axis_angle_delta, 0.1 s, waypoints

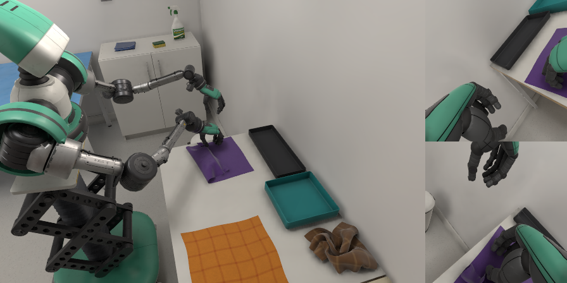R 584 105 21, 7 3 -100, 93 35 7, 26, tips 15 26 124, 21 68 125, 4 67 125, -13 68 122, -28 70 109. L 638 256 89, -1 0 -100, -94 34 1, 30, tips 15 -25 124, 21 -69 125, 4 -69 125, -12 -69 121, -28 -72 109. Base. Camera 403 -846 802, 15 77 -63, 97 -24 -5

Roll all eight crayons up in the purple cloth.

right position: 0.2 1.1 0.1; rotation: -0.04 0.96 0.29 0.3; gripper: 2.7; thumb: 0.0 0.0 0.0; index: 0.0 0.0 0.0; middle: 0.0 0.1 0.0; ring: 0.0 0.0 0.0; little: -0.1 -0.1 0.0
left position: 0.0 0.0 0.0; thumb: 0.0 0.0 0.0; index: 0.0 0.1 0.0; middle: 0.0 0.0 0.0; ring: 0.0 0.0 0.0; little: 0.0 0.0 0.0
